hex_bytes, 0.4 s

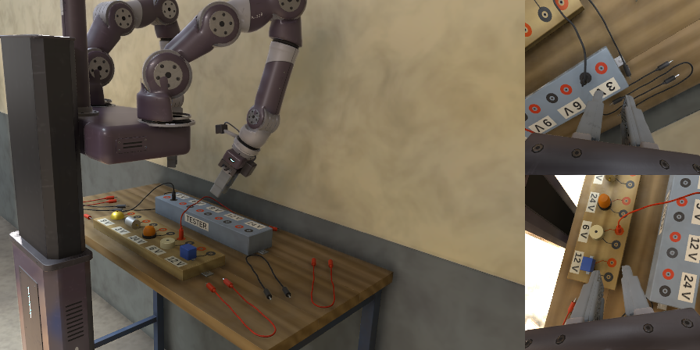R -97 325 1112, -47 86 18, 37 1 93, 27. L -298 348 1495, -1 100 6, -8 -6 99, 27. Base. Camera 1348, 1 25 97, 100 -5 0

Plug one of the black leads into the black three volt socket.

8037FD801800800800B658968F68FC8EF5FA50CB7C800800800
